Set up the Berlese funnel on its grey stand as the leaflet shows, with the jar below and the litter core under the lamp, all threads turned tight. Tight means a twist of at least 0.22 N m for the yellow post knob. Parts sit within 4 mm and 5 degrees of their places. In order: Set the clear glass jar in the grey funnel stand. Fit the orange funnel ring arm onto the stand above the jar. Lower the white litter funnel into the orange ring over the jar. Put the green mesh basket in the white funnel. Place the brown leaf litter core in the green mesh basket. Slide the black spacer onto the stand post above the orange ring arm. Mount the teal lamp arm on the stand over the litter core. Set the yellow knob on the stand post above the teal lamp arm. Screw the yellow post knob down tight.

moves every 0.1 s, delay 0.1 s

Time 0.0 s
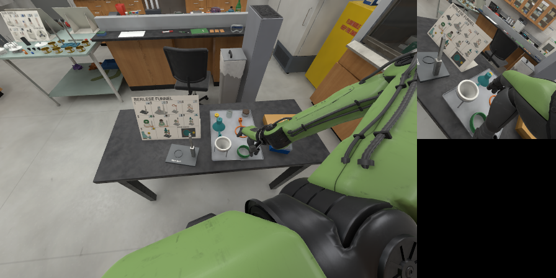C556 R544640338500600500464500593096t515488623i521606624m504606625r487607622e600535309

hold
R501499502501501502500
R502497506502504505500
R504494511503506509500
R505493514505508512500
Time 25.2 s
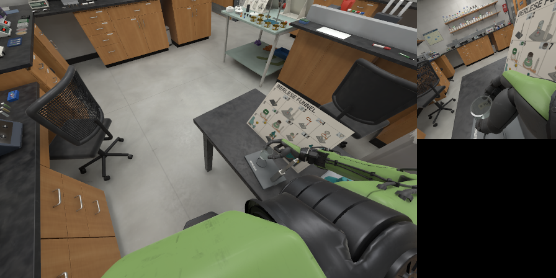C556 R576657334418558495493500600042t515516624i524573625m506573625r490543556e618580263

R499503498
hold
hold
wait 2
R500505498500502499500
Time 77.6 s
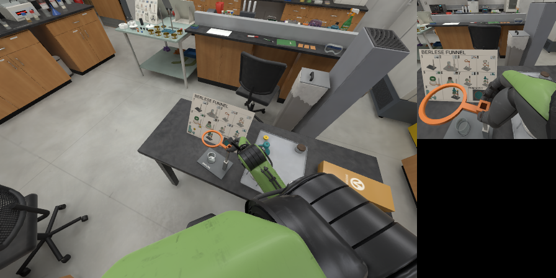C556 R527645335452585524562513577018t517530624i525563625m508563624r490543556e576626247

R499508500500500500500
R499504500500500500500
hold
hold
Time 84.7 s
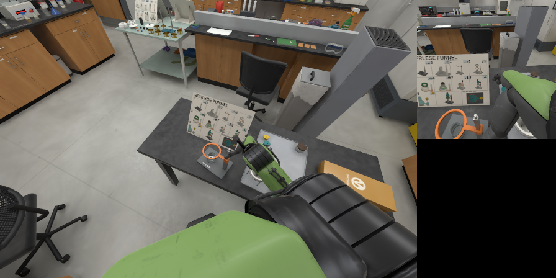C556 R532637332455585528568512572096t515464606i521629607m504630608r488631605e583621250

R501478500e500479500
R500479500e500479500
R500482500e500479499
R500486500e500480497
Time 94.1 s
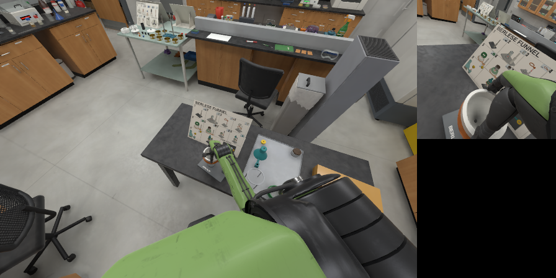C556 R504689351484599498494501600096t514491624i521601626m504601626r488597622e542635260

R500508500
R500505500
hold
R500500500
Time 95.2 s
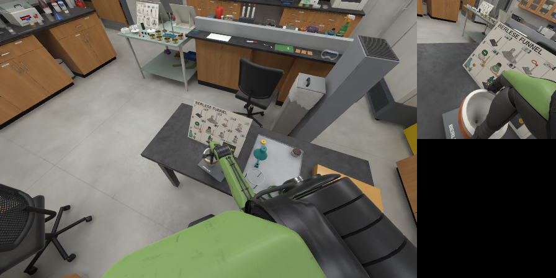C556 R504690352484599498494501600096t515491624i521601626m504601626r488597622e542635261

Rt499517503i499494501m500494500
Rt500506501i500498500m500498500r500499500
Rt500499500i500501500m500501500r500501500
Rt500499499i500503499m500503500r500503500
Rt500498499i500505498m500504500r500504500
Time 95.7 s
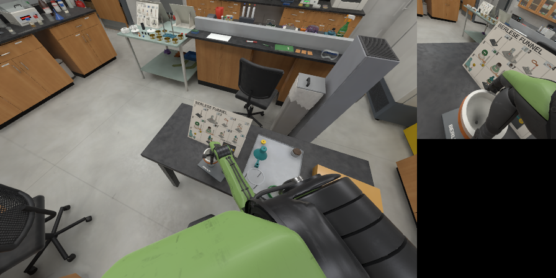C556 R504690352484599498494501600096t515488623i521602625m504602626r487598622e542635260

Rt500497499i500506497m500505499r500505500
Rt500492496i500513494m500508497r500513497
Rt500495497i500516492m500507497
Ri500510495r500508497
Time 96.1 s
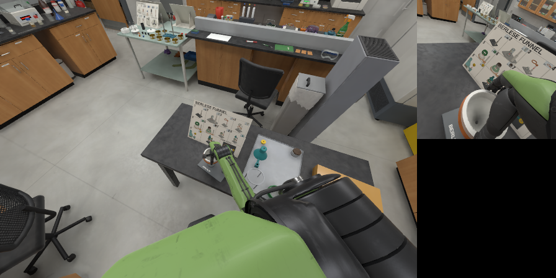C556 R504690352484599498494501600096t515482620i521612622m504611623r487612619e542635260

Ri500504498
Rt501500500
Rt501500500
Ri500503498
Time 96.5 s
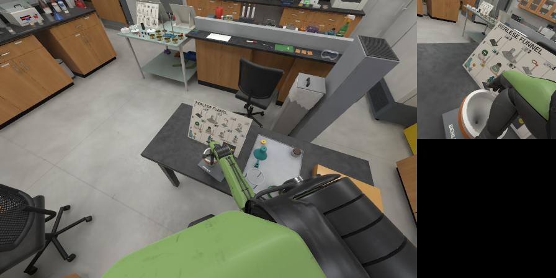C556 R504690352484599498494501600096t516482619i521610622m504612622r487613618e542635260

hold
Rt499500500
R499499500
R500493500
R500487500
R500482500
R500480500
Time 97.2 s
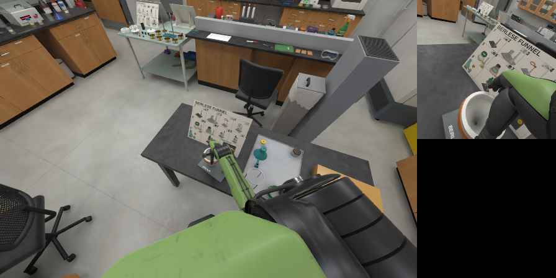C556 R504685352484599498494501600096t515482620i521610622m504612622r487613618e542635260

R500482500
R500486500
R500492500
hold
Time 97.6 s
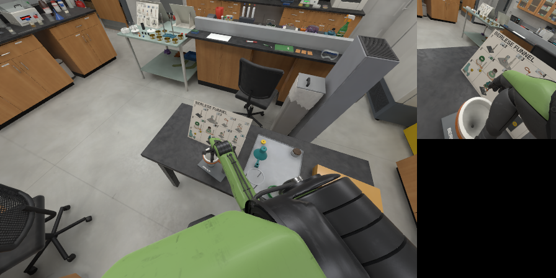C556 R504679352484599498494501600096t515482620i521610622m504612622r487613618e543635260

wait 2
Rt500500501i501502499r500498500
Rt500502502i502499501m501499501r500477503
Rt500505503i502497502m502496502r501444490
Rt500506502i502497501m502495502r502433460
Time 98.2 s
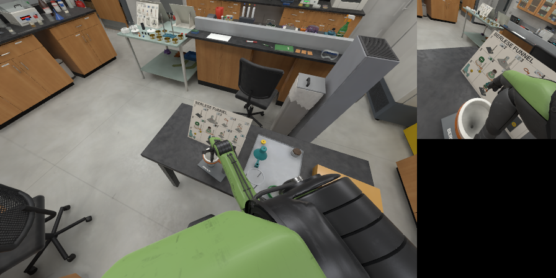C556 R504679352484599498494501600096t515485622i523608624m505610624r488570616e543635260

Rt500504502m502496502r502456450
Rr502484464
hold
Rr501499493
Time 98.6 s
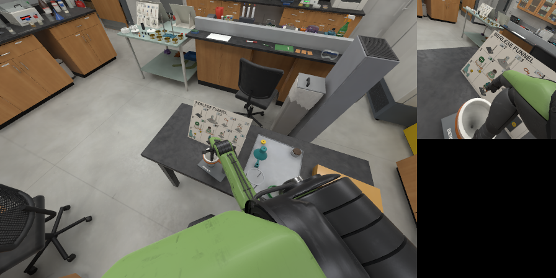C556 R504679352484599498494501600096t515487623i523602625m507607625r490540570e543635260

Rr500500495
hold
hold
hold
R506489496502501500500t500501500i500503499m500499500
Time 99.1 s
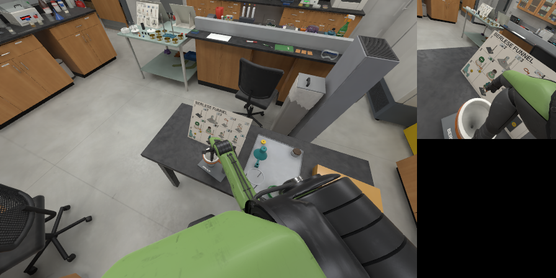C556 R504679352484599498494501600096t515487623i523602625m507607625r490540566e543635260

R515478491505502501500
R524472485506503500500
R532472480506503499500
R539483477505502497500
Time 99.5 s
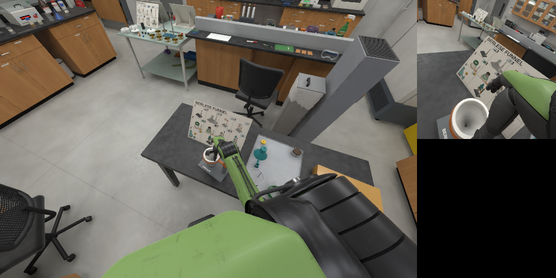C556 R512670347484599506498494600096t515489623i523604625m507606625r490540566e554634252

R544498476504500494500
R544512477503499495500
R543522478502499497500
R543528480503498500500
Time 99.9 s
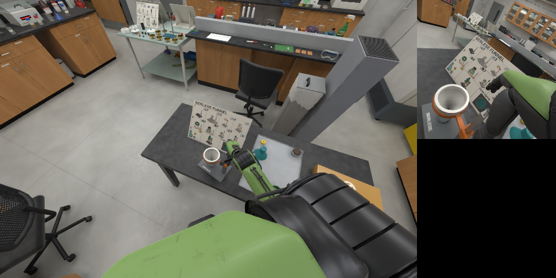C556 R533672336491599512497488599096t515488623i523604625m507606625r490540566e576626242

R544530484504498503500
R546530487504499506500
R547528490502500507500
R548524490499503508500
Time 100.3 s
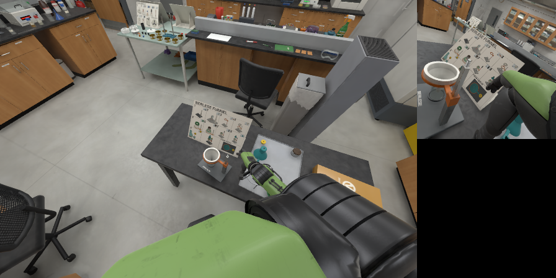C556 R553685330483597516496483598096t515488623i523604625m507606625r490540566e595613239

R550519489496506508500
R550516486494509507500
R550515484492510505500
R548516481492510504500
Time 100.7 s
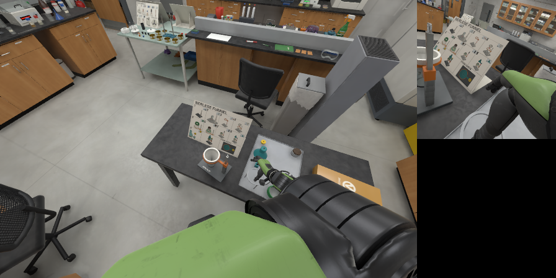C556 R575692324475596511510491599096t515488623i523604625m507606625r490540566e605602242

R545518478493509503500
R541522475495507501500
R538525472497505500500
R532525470498502499500
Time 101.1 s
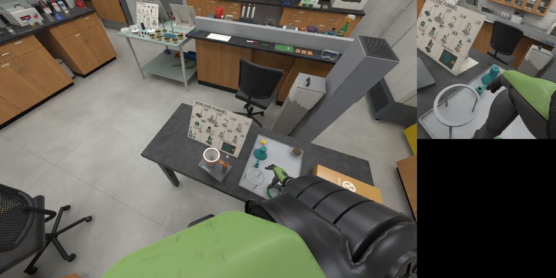C556 R593701313472596506520500598096t515488623i523604625m507606625r490540566e607600240

R526523471
R518518477
R512513484500500499500
R506507492
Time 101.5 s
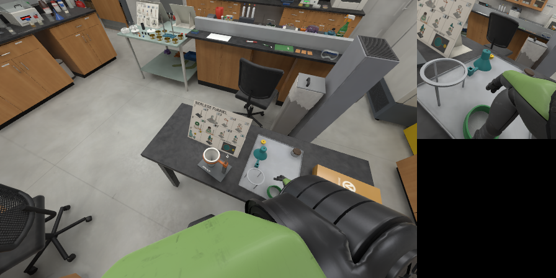C556 R602710303474596506521500598096t515488623i523604625m507606625r490540566e604603237

hold
hold
hold
hold
hold
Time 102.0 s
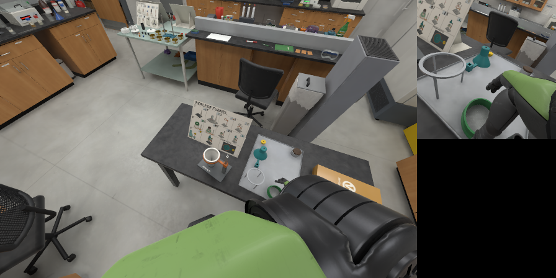C556 R603710302474596506521500598096t515488623i523604625m507606625r490540566e603604237

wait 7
R501505500500502499500
R501511501500505500500
R500514500500506500500
R500515500500505500500
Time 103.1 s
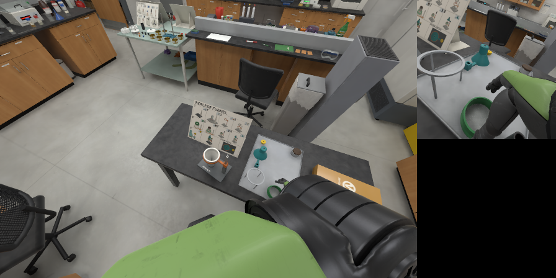C556 R603713302474596507525500597096t515488623i523604625m507606625r490540566e600607237

R500513500500504500500
R500511500500504500500
R500507500
hold
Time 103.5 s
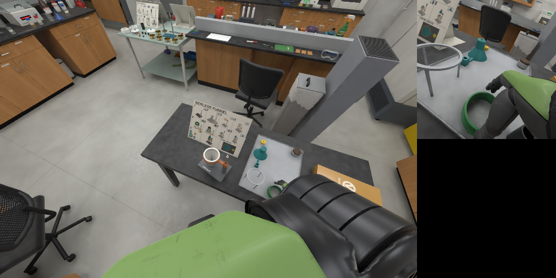C556 R603719302475596508531500595096t515488623i523604625m507606625r490540566e596612239

hold
Rt500510502i501496501m500496500
Rm500495500
Rt500509501i500497500m500495500
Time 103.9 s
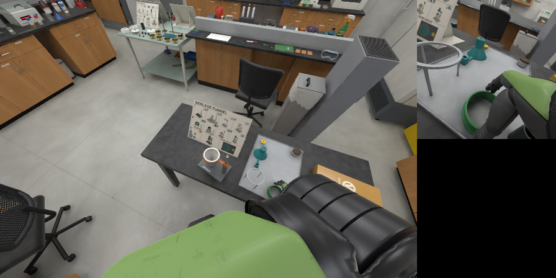C556 R603719302475596508531500595088t515497625i524597627m506602625r490540566e596612239

Rt500505500i500501499m500495500
Rt500504500i500503498m500495500
Rt500499500i500508498m500495500
Rt500498500m500495500
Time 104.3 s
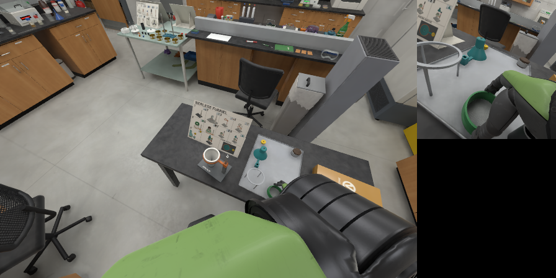C556 R603719302475596508531500595083t515499624i523597627m506597625r490540566e596612239

Rm500495500
Rm500495500
Rm500495500
Rt500502500m500499500
Rt500511501i500496501m500497500r500501499
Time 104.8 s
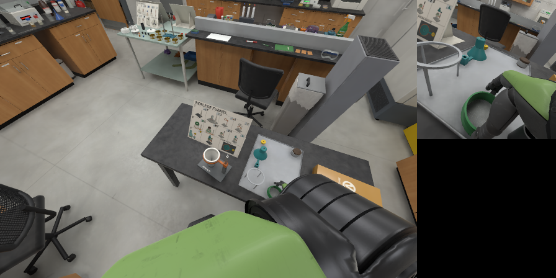C556 R603719302475596508531500595086t515497624i523603625m506591625r490540566e596612239

Rt501519501i500492502m500494499r500500497
Rt501522501i500491502m500490499
Rt500519501m500487499r500500497
Rt500519500i500497501m500486499r500500497
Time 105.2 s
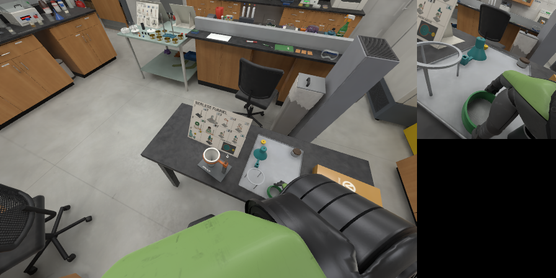C556 R603719302475596508531500595078t515501625i523595627m506593625r490540563e596612239

Rr500500497
Rt500520500r500500497
Rr500501497
R499499500
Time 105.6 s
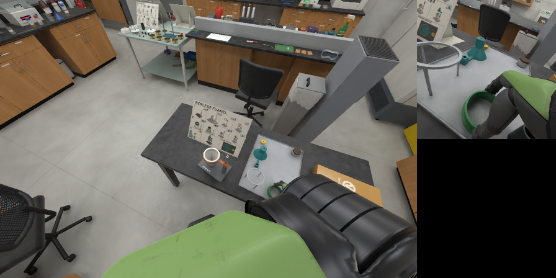C556 R603719302475596508531500595077t516502625i523595627m506593625r490540559e596612239

R500493500500498500500
R500486500500496500500r500501498
R500485500500495500500
R500488500500496500500
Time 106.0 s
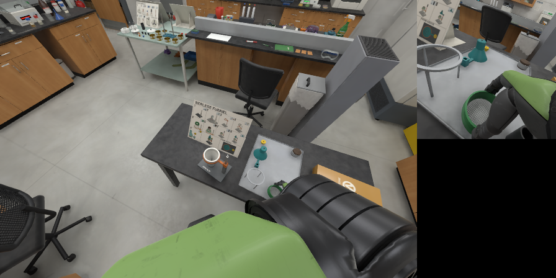C556 R603714302475596507526500596077t515502625i523595627m506593625r490542557e600608237

R500493500500497500500t499519500r500501499
hold
hold
hold
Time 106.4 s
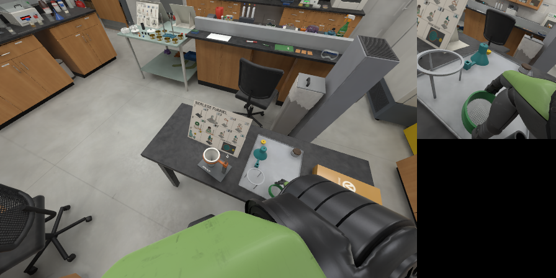C556 R603713302474596506524500597077t515502625i523595627m506593625r490543556e601606237

R501495511500502500500
R502489523499505500500
R503483534499507499500
R503480540500509498500
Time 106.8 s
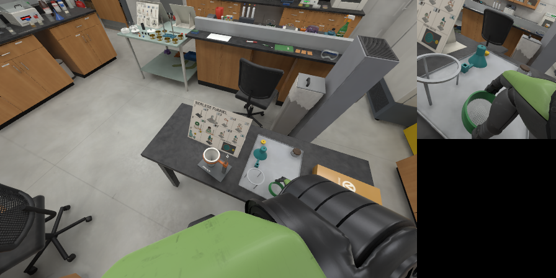C556 R604708311476597507530500595077t515502625i523595627m506593625r490543556e604604241

R500478545501511498500
R496478546502511498500
R490477544503511498500
R482478542503511498500
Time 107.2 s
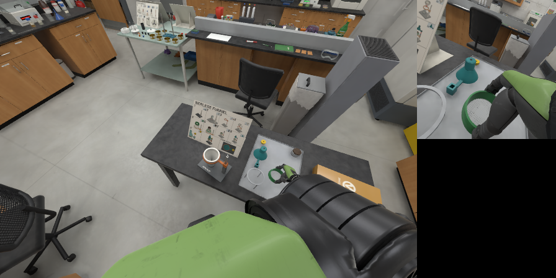C556 R603699330480597513545497589077t515502625i523595627m506593625r490543556e606602249

R473480539503509499500
R466482534502507499500
R461483530502505499500
R457484526501503500500
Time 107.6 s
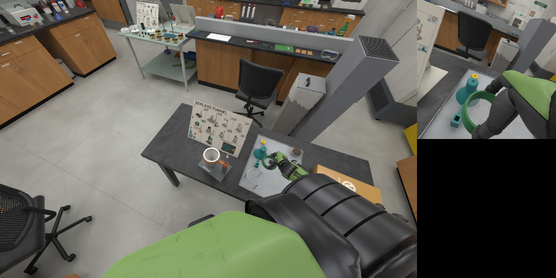C556 R591691344483597518555494583077t515502625i523595627m506593625r490543556e600609254

R455486523
R454487521500500501500
R453487518499498501500
R452486515499496501500
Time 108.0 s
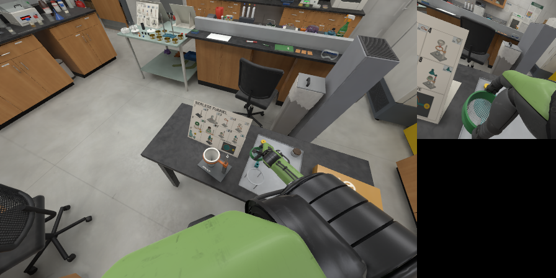C556 R571685354482597518556495583077t515502625i523595627m506593625r490543556e589619258

R451487513498495501500
R450488511498494502500
R449488508498493502500
R449488505498491502500
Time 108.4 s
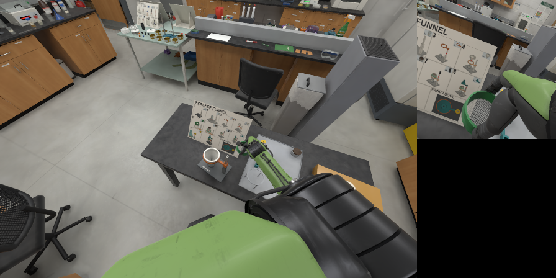C556 R550680359479597514549498587077t515502625i523595627m506593625r490543556e575626263

R449488501498489501500
R449490498499487501500
R448494493500486501500
R449498488500485501500
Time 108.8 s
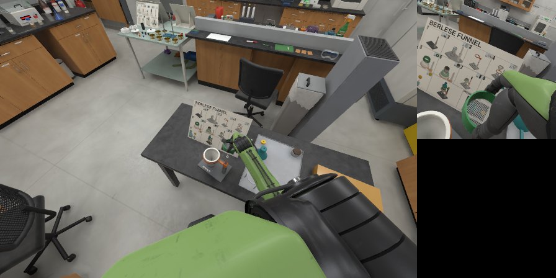C556 R525675358476597507531501595077t515502625i523595627m506593625r490543556e560632263

R454503486500485501500
R460507486501487501500
R470509488501490501500
R480508491500493500500
